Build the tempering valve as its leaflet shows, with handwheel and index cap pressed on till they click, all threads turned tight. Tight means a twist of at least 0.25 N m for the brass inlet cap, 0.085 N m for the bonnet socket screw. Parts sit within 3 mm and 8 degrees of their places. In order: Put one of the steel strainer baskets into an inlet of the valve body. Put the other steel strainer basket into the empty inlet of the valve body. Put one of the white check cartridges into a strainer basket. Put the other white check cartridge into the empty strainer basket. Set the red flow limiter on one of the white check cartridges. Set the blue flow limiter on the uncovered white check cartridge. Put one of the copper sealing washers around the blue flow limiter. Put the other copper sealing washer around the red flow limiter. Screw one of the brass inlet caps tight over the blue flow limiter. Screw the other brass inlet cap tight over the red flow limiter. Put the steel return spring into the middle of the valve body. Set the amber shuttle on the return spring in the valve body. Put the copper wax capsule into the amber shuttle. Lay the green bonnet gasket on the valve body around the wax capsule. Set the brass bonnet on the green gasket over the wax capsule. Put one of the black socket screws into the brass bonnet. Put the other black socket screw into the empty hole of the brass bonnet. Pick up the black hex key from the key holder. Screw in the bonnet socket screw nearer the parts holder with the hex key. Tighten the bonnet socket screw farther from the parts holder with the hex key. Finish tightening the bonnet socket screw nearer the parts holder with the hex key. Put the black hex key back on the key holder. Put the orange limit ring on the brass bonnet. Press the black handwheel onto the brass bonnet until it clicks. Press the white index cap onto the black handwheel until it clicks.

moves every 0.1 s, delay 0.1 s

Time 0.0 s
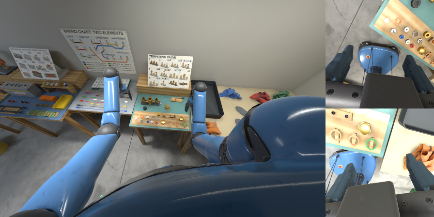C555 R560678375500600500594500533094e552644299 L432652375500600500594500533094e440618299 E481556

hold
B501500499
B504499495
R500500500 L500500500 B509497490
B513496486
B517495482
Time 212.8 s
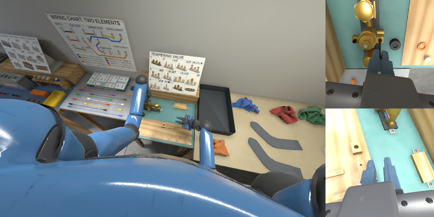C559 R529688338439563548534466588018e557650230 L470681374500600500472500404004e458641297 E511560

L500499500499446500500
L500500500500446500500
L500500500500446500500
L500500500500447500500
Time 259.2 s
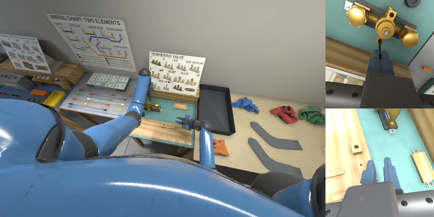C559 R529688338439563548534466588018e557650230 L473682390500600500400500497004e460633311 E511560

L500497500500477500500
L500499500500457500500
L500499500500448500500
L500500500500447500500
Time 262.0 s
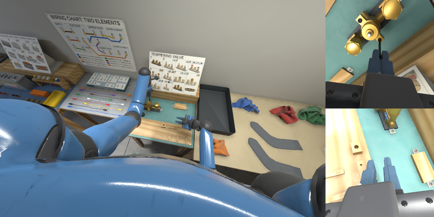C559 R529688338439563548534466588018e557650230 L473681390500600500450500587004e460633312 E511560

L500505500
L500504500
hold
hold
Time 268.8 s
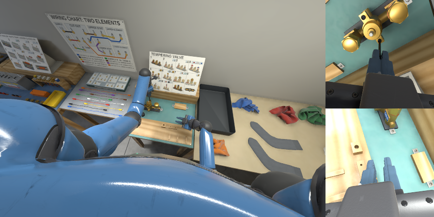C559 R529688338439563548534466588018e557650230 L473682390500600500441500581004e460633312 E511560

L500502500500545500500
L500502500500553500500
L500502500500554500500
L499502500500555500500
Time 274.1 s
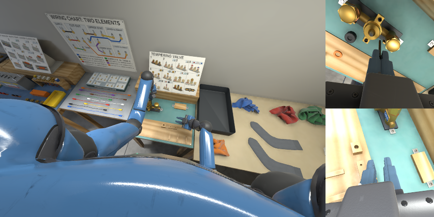C559 R529688338439563548534466588018e557650230 L477678378500600500590500544004e461639302 E511560

L494500494500447500500
L493500495500447500500
L492500496500447500500
L491500496500447500500
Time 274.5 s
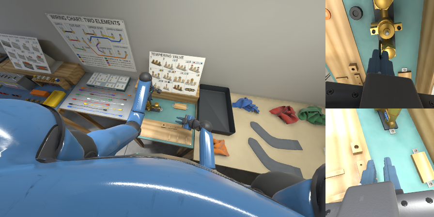C559 R529688338439563548534466588018e557650230 L475678376500600500540500592004e460640300 E511560

L491499496500447500500
L491499497500449500500
L492500497500455500500
L495500498500473500500
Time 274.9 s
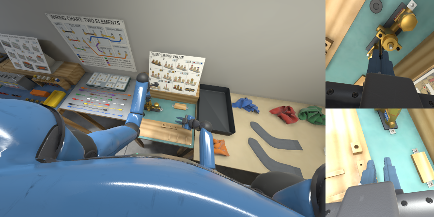C559 R529688338439563548534466588018e557650230 L471678374500600500455500589004e458641298 E511560

L498500499500491500500
hold
hold
L501504501500494500500
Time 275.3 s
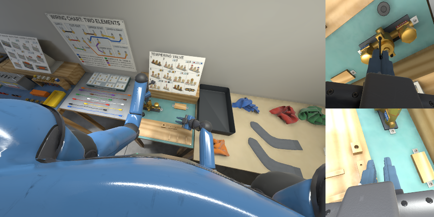C559 R529688338439563548534466588018e557650230 L470678374500600500441500581004e458641298 E511560

L502509502500488500500
L502508502500491500500
L501505501
L500504500
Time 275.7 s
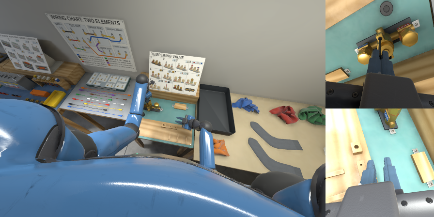C559 R529688338439563548534466588018e557650230 L470680374500600500432500574004e458641298 E511560

L500504500
L500504500
L500505500
hold
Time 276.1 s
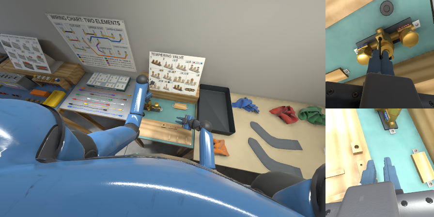C559 R529688338439563548534466588018e557650230 L470681375500600500432500574004e458641298 E511560

hold
L500500500
L500495500
L500490500
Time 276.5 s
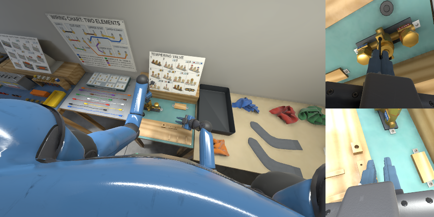C559 R529688338439563548534466588018e557650230 L470681374500600500432500574004e458641298 E511560

L500488499
L500492499
hold
hold
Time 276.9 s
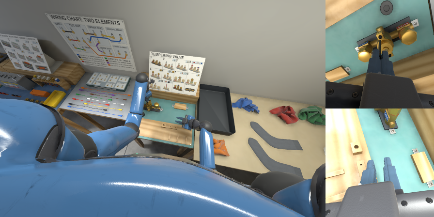C559 R529688338439563548534466588018e557650230 L470678374500600500432500574004e458641298 E511560

hold
L499505501500499500500
L499509500
L499508499500499500500
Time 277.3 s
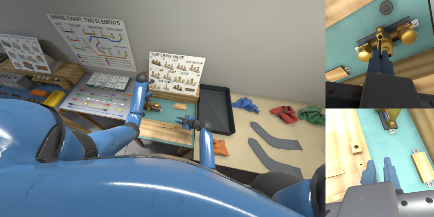C559 R529688338439563548534466588018e557650230 L470678374500600500432500573004e458641298 E511560

L500506500
L500504500
L500504500
L500504500
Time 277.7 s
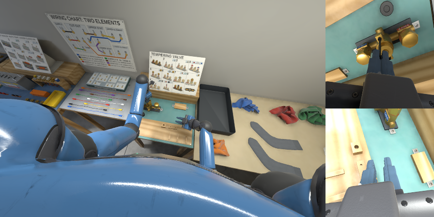C559 R529688338439563548534466588018e557650230 L470681374500600500431500573004e458641298 E511560

L500505500
hold
hold
L500500500
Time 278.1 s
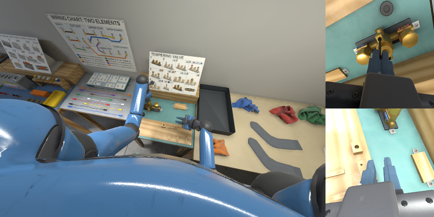C559 R529688338439563548534466588018e557650231 L470681375500600500431500573004e458641298 E511560

L500495500
L500490500
L500488500
hold
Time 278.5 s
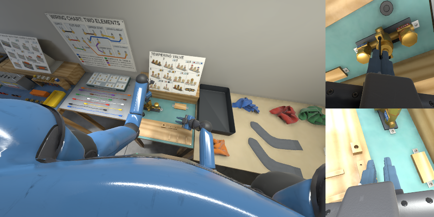C559 R529688337439563548534466588018e557650230 L470679374500600500431500573004e458641298 E511560

L500497499
hold
hold
L500505501
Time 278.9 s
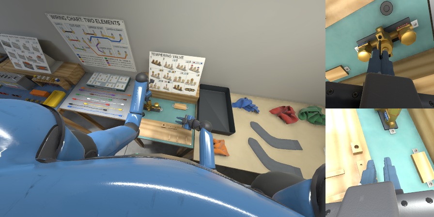C559 R529688338439563548534466588018e557650230 L470678374500600500431500573004e458641299 E511560

L500509501
L500508500
L501506500
L501504499
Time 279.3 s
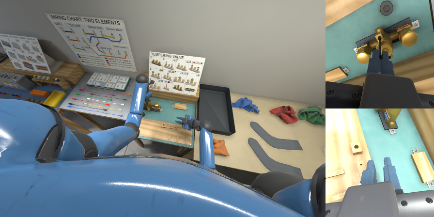C559 R529688338439563548534466588018e557650230 L470680375500600500431500573004e458641298 E511560

L500504499
L499504500
L499505500
L500506500
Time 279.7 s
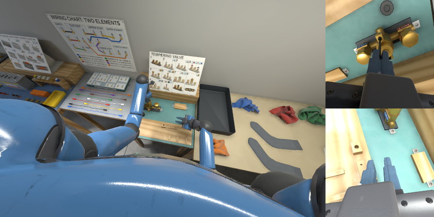C559 R529688338439563548534466588018e557650230 L470681375500600500431500573004e458641298 E511560

hold
hold
L499505500
L499500500
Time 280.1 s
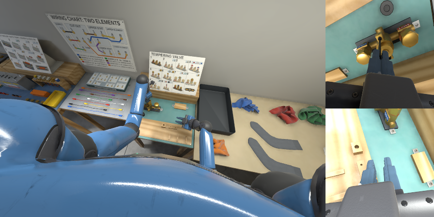C559 R529688338439563548534466588018e557650231 L470681375500600500431500573004e458641299 E511560

L499495500
L500490500
L500489500
L500493499
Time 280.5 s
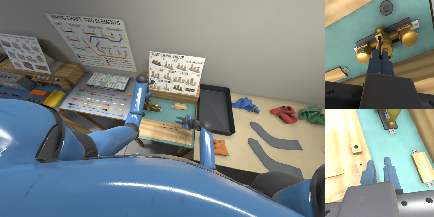C559 R529688337439563548534466588018e557650230 L470679374500600500431500573004e458641298 E511560

L500497499
hold
hold
L499505499500498500500
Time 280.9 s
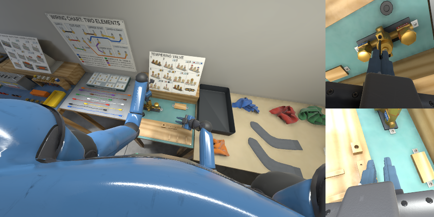C559 R529688338439563548534466588018e557650230 L470678374500600500431500573004e458641299 E511560

L498509498500497500500
L499508498500498500500
L500505499
L500504499
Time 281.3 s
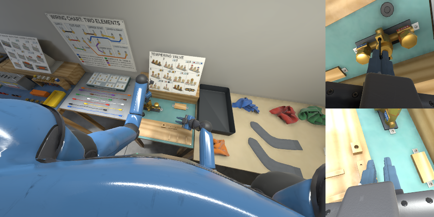C559 R529688338439563548534466588018e557650230 L470681374500600500429500571004e458641297 E511560

L500504499
L500504500
L500503500
hold
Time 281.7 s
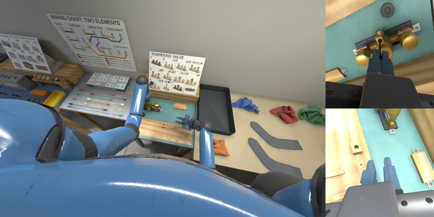C559 R529688338439563548534466588018e557650230 L470682374500600499429500571004e458641297 E511560

hold
hold
L500502501500522500500
L500502500500545500500
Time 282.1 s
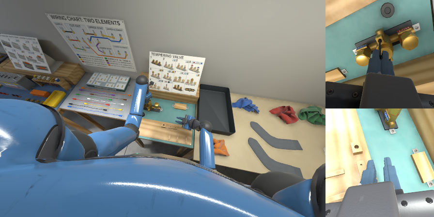C559 R529688338439563548534466588018e557650230 L470682374500600500432500573004e458641297 E511560

L500502500500554500500
L500502500500554500500
L500502501500554500500
L500502501500555500500
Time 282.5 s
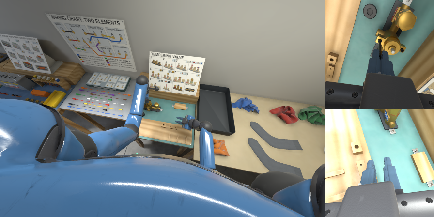C559 R529688338439563548534466588018e557650230 L470682374500600500504500600004e458641297 E511560

L500502501500555500500
L499502501500554500500
L499502501500554500500
L500502501501555500500
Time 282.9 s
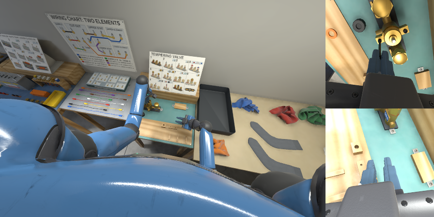C559 R529688338439563548534466588018e557650230 L470682374500600499576501565004e458641298 E511560

L500502501501554500500
L500502501500554499500
L500502501500555499500
L500502501501555500500
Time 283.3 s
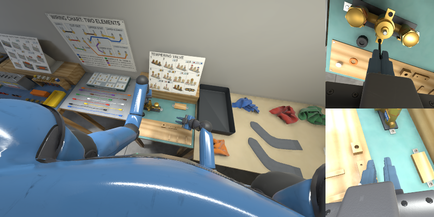C559 R529688338439563548534466588018e557650230 L470682374500600499598500479004e458641298 E511560

L500501501501554500500
L500501502500554500500
L500501502500555499500
L500501501501555499500
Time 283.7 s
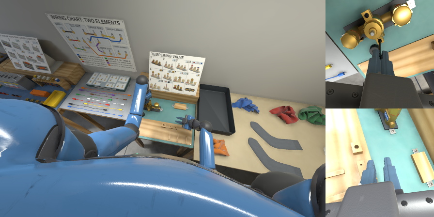C559 R529688338439563548534466588018e557650230 L470682374500600499561499421004e458641298 E511560

L501501501501555499500
L501501501501551500500
L501501501501533500500
hold
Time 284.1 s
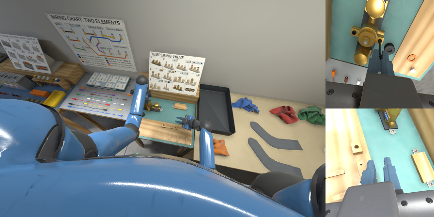C559 R529688338439563548534466588018e557650230 L470682374500600500491500400004e458641297 E511560

hold
hold
L501501501500497500500
L501499501500493500500
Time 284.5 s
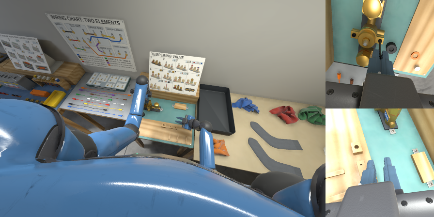C559 R529688338439563548534466588018e557650230 L470682374500600500487500401004e458641297 E511560

L501497500500494499500
L501493500500497499500
L503491498500496497500
L508491493500491495500
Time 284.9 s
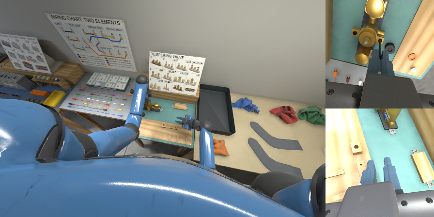C559 R529688337439563548534466588018e557650230 L470681374500600500495500400004e458641297 E511560

L517495484498480491500
L527498477497470486500
L532502473494465483500
L534503472491463481500
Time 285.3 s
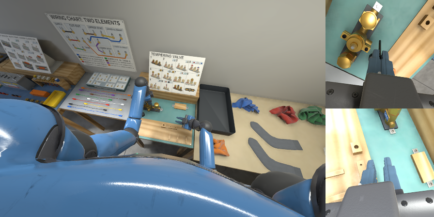C559 R529688338439563548534466588018e557650230 L479679366517599500529495404004e457644292 E511560

L536504473488462481500
L536505474485463481500
L536505474483464481500
L536505475481465481500
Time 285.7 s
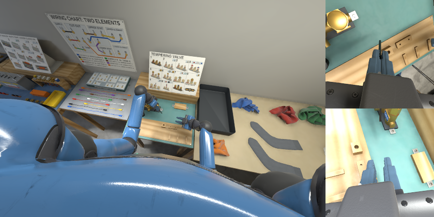C559 R529688338439563548534466588018e557650230 L494681355544590499570465438004e455647280 E511560

L536504475479467481500
L534504476478471482500
L526503481482479486500
L518502487487486491500
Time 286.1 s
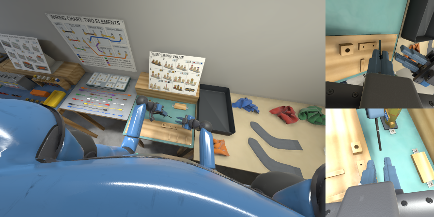C559 R529688338439563548534466588018e557650230 L509683344567574499574434488004e454650268 E511560

L509501494493493495500
hold
L500500500
L500500500500500500500
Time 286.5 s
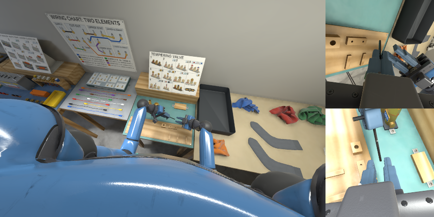C559 R529688338439563548534466588018e557650230 L513683342571570499570429501004e453650265 E511560

R499500500
R495504503
R491509507500501500500
R490511509
R490511508
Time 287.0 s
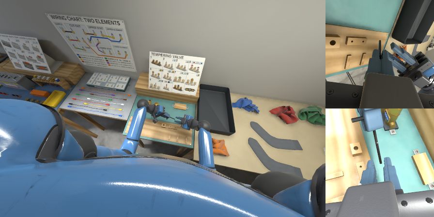C559 R527690339439563548534466588018e557650231 L513683342571570499570429501004e453650265 E511560

R491508506
R494506504
R497504502
hold
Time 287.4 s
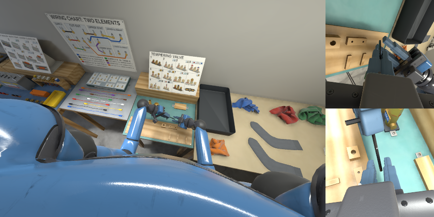C559 R523694342439563548534466588018e558650234 L513683342571570499570429501004e453650265 E511560

R500499500
R500499500500501500482
hold
hold
